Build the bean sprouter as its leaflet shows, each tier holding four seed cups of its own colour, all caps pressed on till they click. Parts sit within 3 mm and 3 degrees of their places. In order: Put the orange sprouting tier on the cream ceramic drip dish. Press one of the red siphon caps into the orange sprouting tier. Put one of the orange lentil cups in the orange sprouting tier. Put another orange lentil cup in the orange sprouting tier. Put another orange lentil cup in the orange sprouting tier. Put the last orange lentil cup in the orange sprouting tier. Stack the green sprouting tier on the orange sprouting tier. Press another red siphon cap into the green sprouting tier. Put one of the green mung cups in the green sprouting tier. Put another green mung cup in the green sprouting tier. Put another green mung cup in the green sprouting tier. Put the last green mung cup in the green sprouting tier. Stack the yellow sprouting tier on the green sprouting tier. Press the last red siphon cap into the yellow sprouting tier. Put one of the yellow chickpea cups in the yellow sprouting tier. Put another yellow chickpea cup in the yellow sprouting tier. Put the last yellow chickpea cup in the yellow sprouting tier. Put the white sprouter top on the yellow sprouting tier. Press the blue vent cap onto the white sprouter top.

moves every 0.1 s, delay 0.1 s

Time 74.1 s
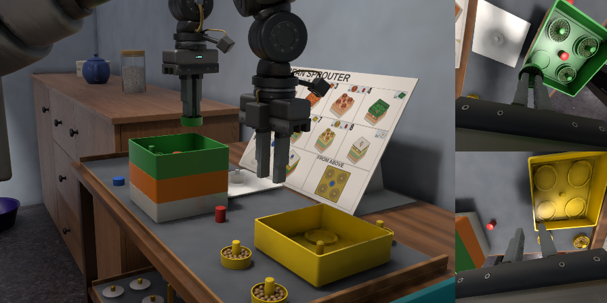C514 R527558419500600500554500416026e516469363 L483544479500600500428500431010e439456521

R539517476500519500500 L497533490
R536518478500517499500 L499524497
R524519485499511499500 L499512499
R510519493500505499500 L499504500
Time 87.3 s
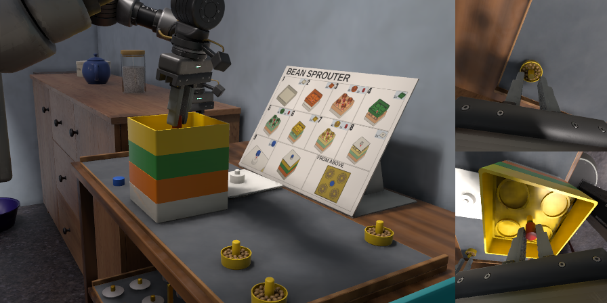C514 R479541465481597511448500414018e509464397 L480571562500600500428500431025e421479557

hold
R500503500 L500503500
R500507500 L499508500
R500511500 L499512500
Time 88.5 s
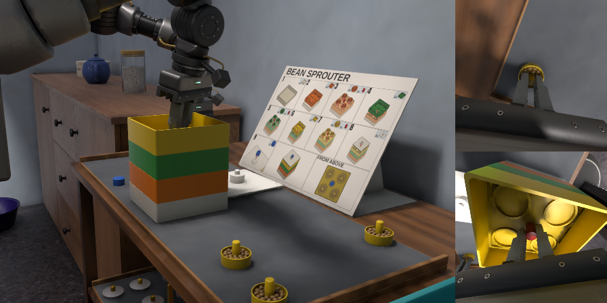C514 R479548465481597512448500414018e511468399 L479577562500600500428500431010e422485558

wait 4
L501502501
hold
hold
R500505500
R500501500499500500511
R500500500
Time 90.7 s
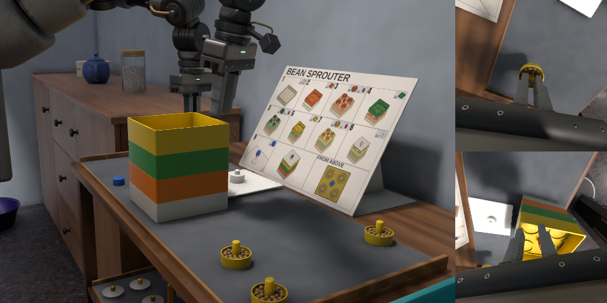C514 R505535453486599508449500414025e509456385 L480553537500600500428501431010e422467551

R547520478498500496500 L501468451e507470474
R547525479498500496500 L502468451e507473474
R547526479498500497500 L502469452e507476474
R547526479498500497500 L501468451e505472468
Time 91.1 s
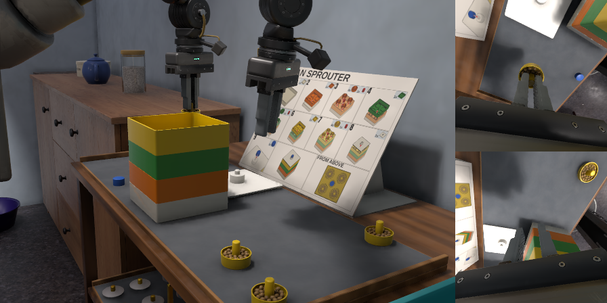C514 R527545443490599505449500414025e511460383 L481538515500600500428500431010e425455540

R547526478498501496500 L500469450e505472466
R546526478498501496500e509521501 L501472448e506479467
R546525479498500496500 L501478448e509486468
R546526479498500496500 L502489447
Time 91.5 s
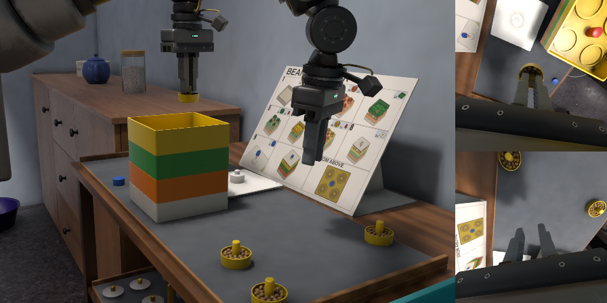C514 R544555435494600503448500414025e515468383 L482528496500600500428501431010e427446526

R546526480498500496500 L502500448
R545526480498500496500 L501520459
R542526482498500497500e507531513 L500535474
R530525488e506529510 L500538489
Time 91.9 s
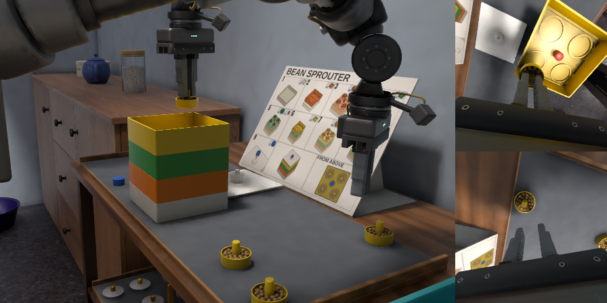C514 R565566426499600500448500415025e517478388 L482536478500600500428500431010e435449517

R515522495499500498500e504520505 L501528498
R504512499e502510501 L499514500
hold
R499499500 L499499499
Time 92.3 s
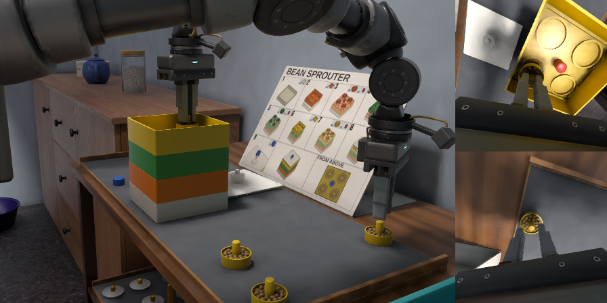C514 R567571426500600500448500414025e518484389 L482542478500600500428500431010e438454518

hold
hold
hold
hold
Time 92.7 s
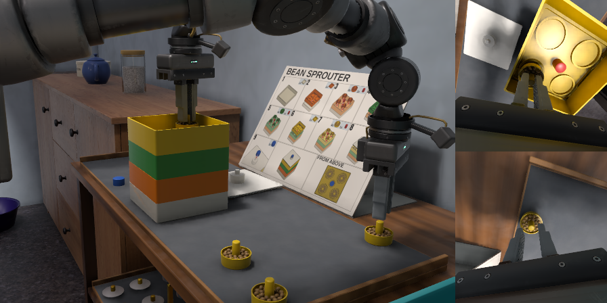C514 R567571425500600500448500414025e518484389 L483542478500600500428500431010e438454518

L499499500
L499499500
hold
hold
R500506500 L499503500
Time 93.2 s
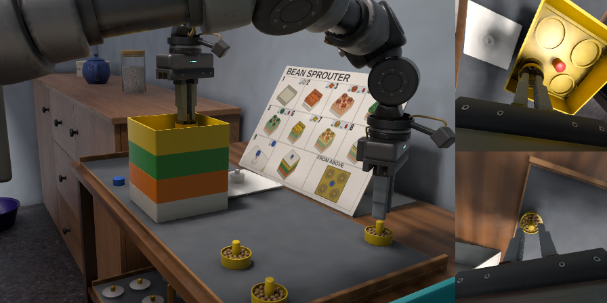C514 R567571425500600500448500414025e518484389 L482542478500600500428500431010e438454518

R499511500 L499507500
R499514500e503513500 L500509500
R500513500e503514499 L500508500
R500510500 L500505500
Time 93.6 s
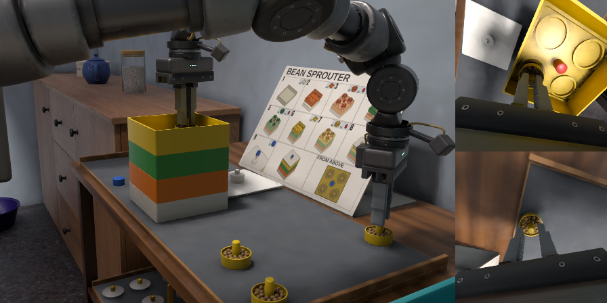C514 R567576426500600500448500414025e519488389 L482545478500600500428500431010e439456519

R500505500 L499503500
R500501500
hold
R500500500500500500475 L500501500500500500515
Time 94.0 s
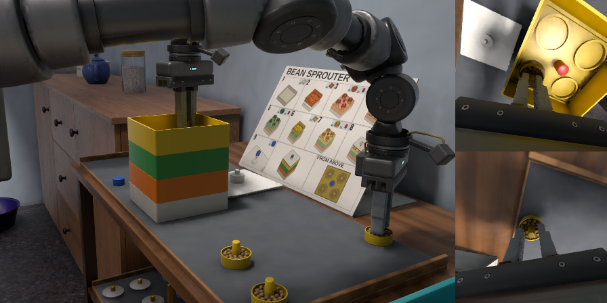C514 R567577425500600500448500414025e520489389 L482545478500600500428500431010e439456519

hold
hold
hold
hold
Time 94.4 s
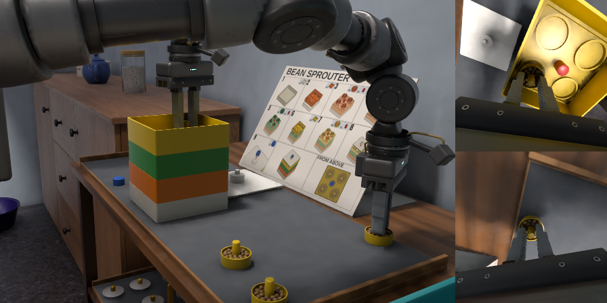C514 R567577425500600500448500414011e520489389 L482546478500600500428500431025e439456519

hold
R499498500 L500498500
R499491500 L500492500
R498481501 L498484502
R488470506 L492476509
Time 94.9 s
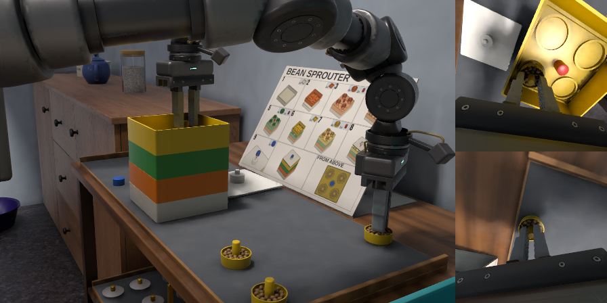C514 R567575425500600500448500414010e519487388 L482544478500600500428500431025e438454519

R475464512 L486472518
R465462517 L478480530
R459465521e492469493 L472491538
R457468522e490468498 L470498542
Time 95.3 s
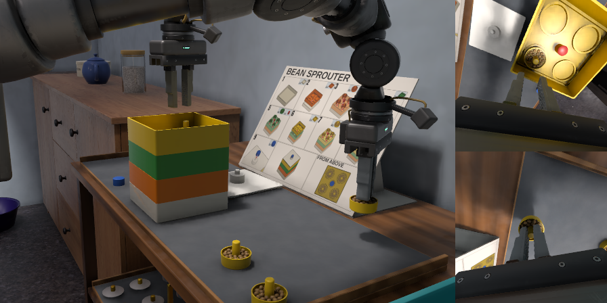C514 R554559432501600500448501414010e517475384 L474534489501600500428501431025e428449529

R456468522e487466501 L469500543
R456467521e486467504 L469500542
R456467521e486470506 L469500541
R456467521e483468508 L470500540
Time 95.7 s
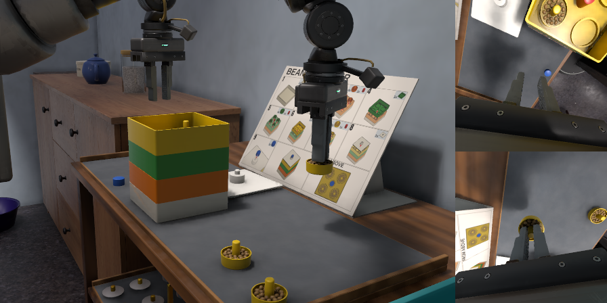C514 R536545440501600500448500414010e512462385 L461534506501600500428500431025e414449545

R457468521e482470510 L472500538
R456468521e481473511 L479500529
R456469522e478471513 L486500519
R456473522e478473515 L493500509
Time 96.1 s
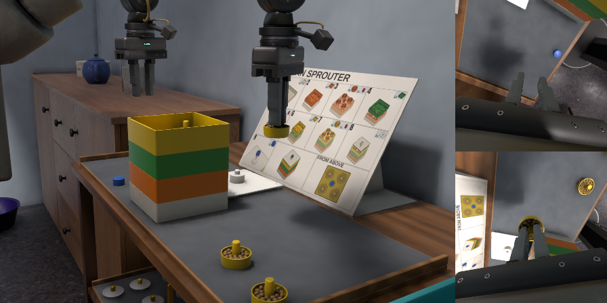C514 R520534448501600500448500414010e503450389 L452535518501600500428500431025e402450554

R454479522e481481516
R451490524e487490518
R452502524e491498521
R464520518e500509520
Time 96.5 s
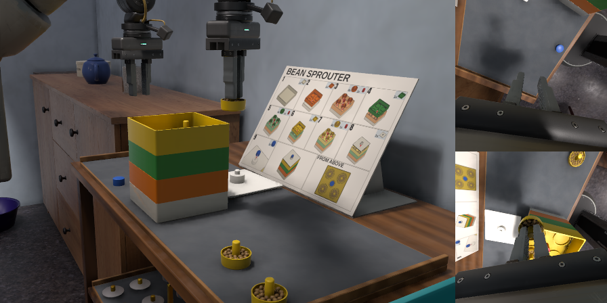C514 R498527458501600500448500414010e497444397 L451534519500600500428500431025e402450554

R477536511e509520517
R490537505e512521512
R497528501e509516507
R500514500
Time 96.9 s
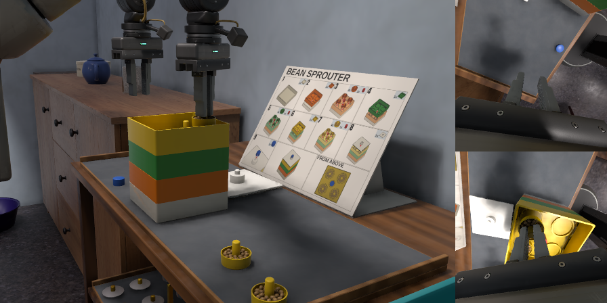C514 R492539461500600499448500414010e500451402 L451535519500600500428500431025e402450554

R499504500
hold
hold
hold
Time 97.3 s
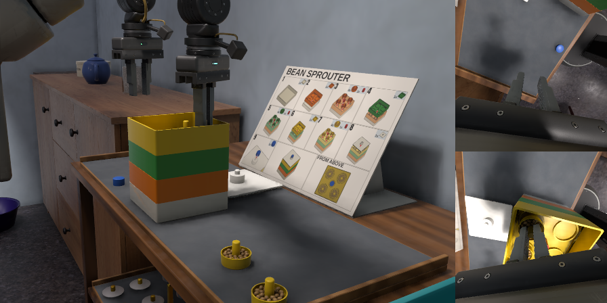C514 R492542461500600500448500414010e501452403 L451535519500600500428500431025e402450554

hold
R500504499
R500507499
R500509499
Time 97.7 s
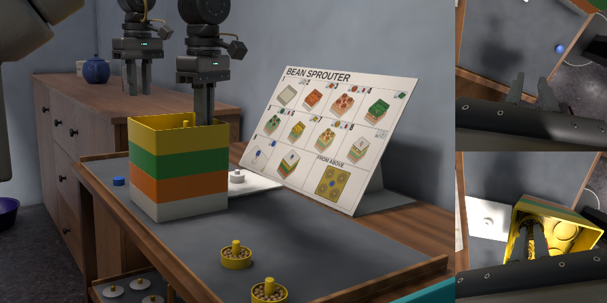C514 R492543461500600500448500414010e501453403 L451535519500600500428500431025e402450554

R501508500
hold
R500503500500500500515
hold
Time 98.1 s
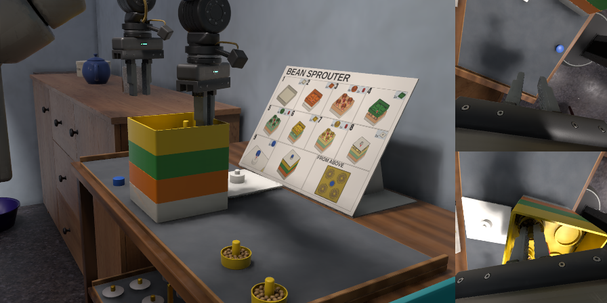C514 R492545461500600500448500414010e502455403 L451535519500600500428500431025e402450554

hold
hold
R500499500
R500492500
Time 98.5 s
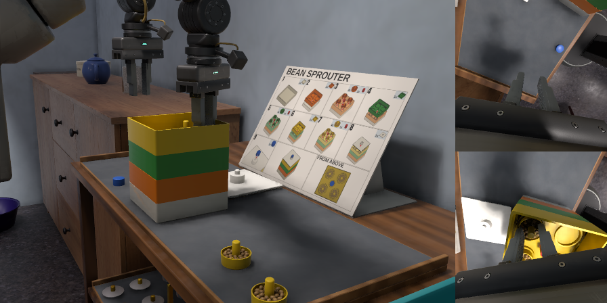C514 R492546461500600500448500414025e502455403 L451535519500600500428500431025e402450554

R500483498
R502473491
R504468482
R508477467
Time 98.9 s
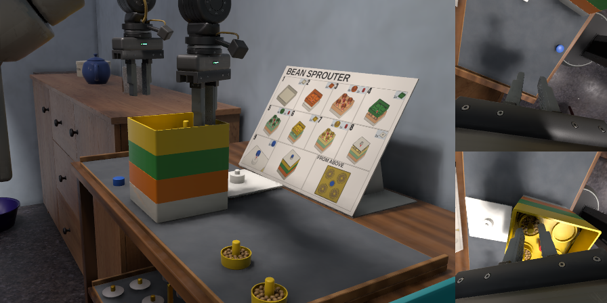C514 R493536458500600500448500414025e501449398 L451535519500600500428500431025e402450554

R511492455e507493456
R512510453e512503456
R512522454e514511460
R511529457
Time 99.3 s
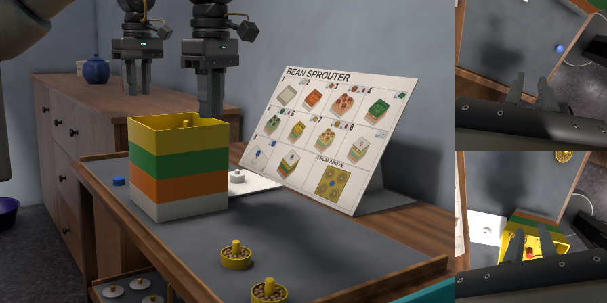C514 R498538439500600500448500414025e505450380 L451534519500600500428500431025e402450554

R510531460
R510533460
R510532460
R510532459
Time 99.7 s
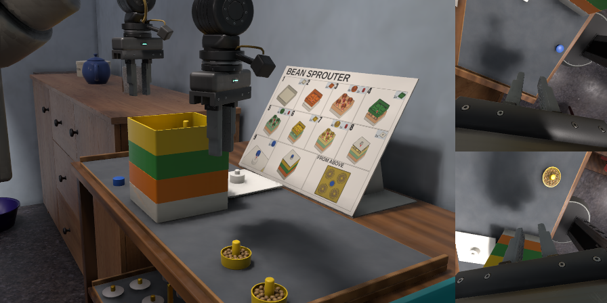C514 R503551423500600500448500414025e511459366 L451535519500600500428500431025e402450554

R510532459e507523465
R510533461e505523467
R508533467e505524472
R505528479e505521484
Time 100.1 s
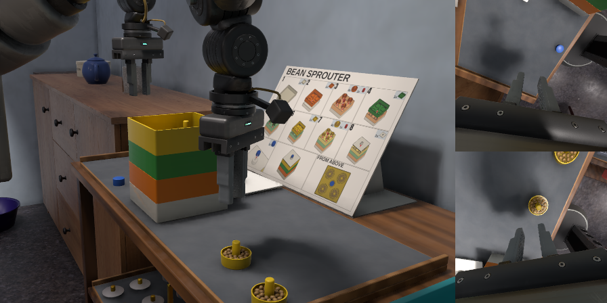C514 R506563408500600500448500414025e514469352 L451535519500600500428500431025e402450554

R502521491e505516495
R500511499e503507501
R500503501
R500500500
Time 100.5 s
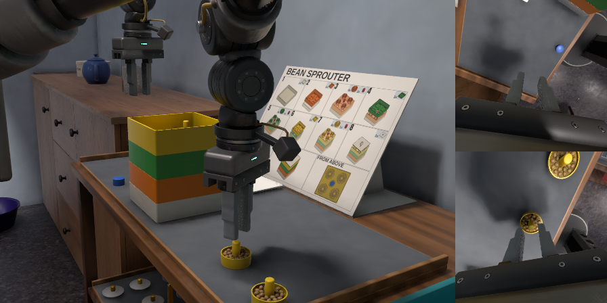C514 R507571405500600500448500414025e515473351 L451535519500600500428500431025e402450554

hold
hold
hold
R499505500
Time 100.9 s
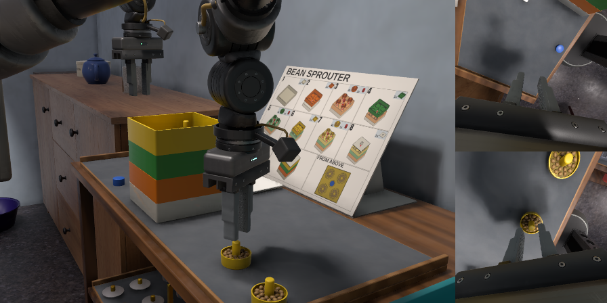C514 R507571405500600500448500414025e515473351 L451535519500600500428500431025e402450554

R499511500
R500514500
R501513500
R500509500
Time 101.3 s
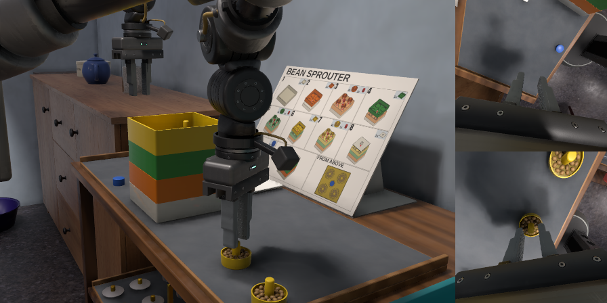C514 R507576405500600500448500414025e517477352 L451535519500600500428500431025e402450554

R500505501
hold
hold
R500500500500500500475
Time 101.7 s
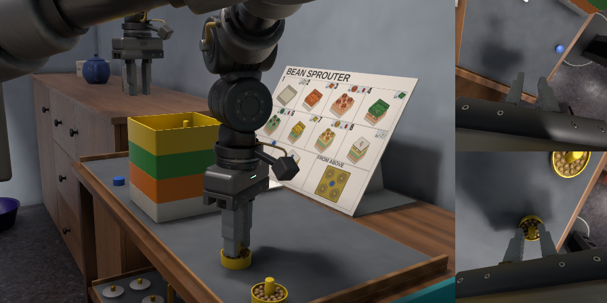C514 R507577405500600500448500414025e517478353 L451535519500600500428500431025e402450554

hold
hold
hold
R499498500
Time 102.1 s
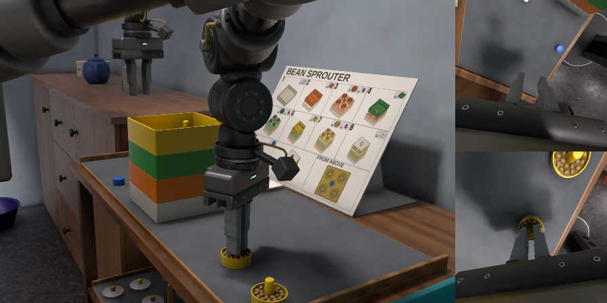C514 R507577405500600500448500414010e517478353 L451535519500600500428500431025e402450554

R499490501
R497480504
R491469514
R484462524e493468521
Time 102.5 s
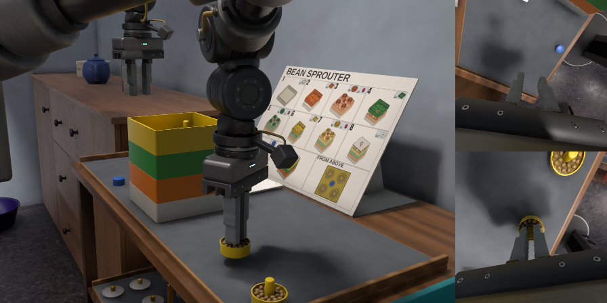C514 R506570407500600500448500414010e516473354 L451535519500600500428500431025e402450554

R480457532e490463528
R478457534e489465528
R478457533e486466528
R479458533e484466527
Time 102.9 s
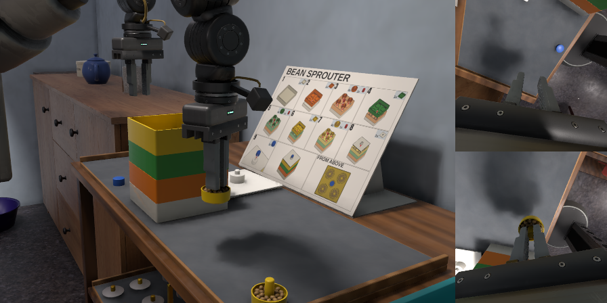C514 R497552420501600500448500414010e511458366 L451535519500600500428500431025e402450554

R479458533e483469525
R479458534e481470525
R478461536e480473527
R476468538e481478531
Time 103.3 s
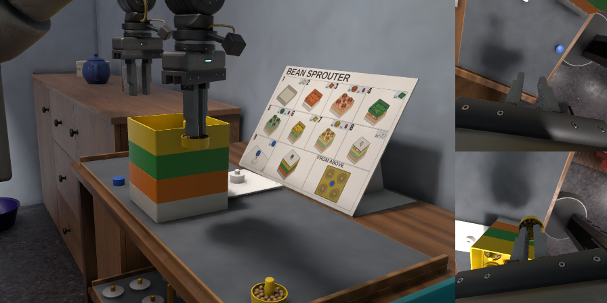C514 R488535434500600500448500414010e502446377 L451535519500600500428500431025e402450554

R473481542e483486540
R471493546e484492547
R469500549e483497551
R469503549e483501550
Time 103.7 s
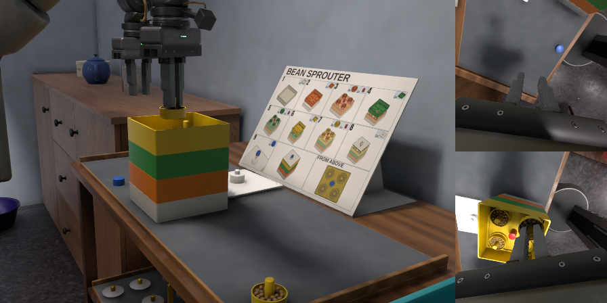C514 R474530455500600499448499414010e495441396 L451535519500600500428500431025e402450554

R473514542e487508547
R478525534e492515542
R487528521
R494524510
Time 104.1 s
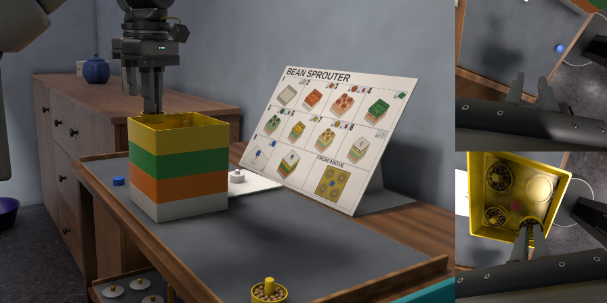C514 R466539468500600499448499414010e490446413 L451535519500600500428500431025e402450554

R499513503
R500505500
hold
hold
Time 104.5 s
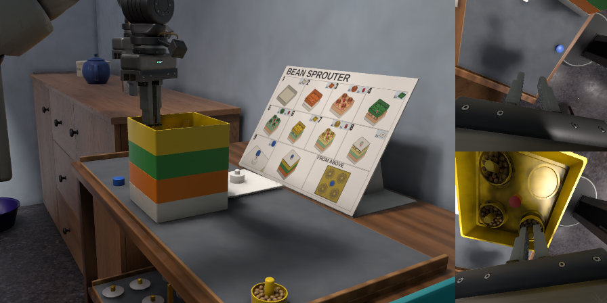C514 R466542468500600500448500414010e491449415 L451534519500600500428500431025e402450554

hold
R500503499
R500507499
R500509499
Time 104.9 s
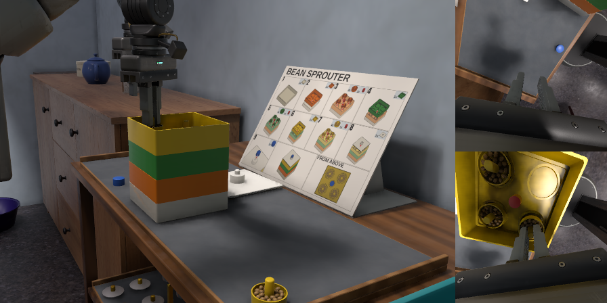C514 R466543468500600500448500414010e492449416 L451535519500600500428500431025e402450554

R500508500
R500505500
R500503500500500500515
hold
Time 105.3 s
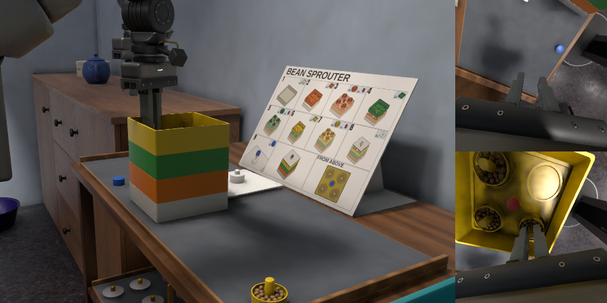C514 R466546468500600499448500414020e492451417 L451535519500600500428500431025e402450554

hold
hold
R499498500
R500491499
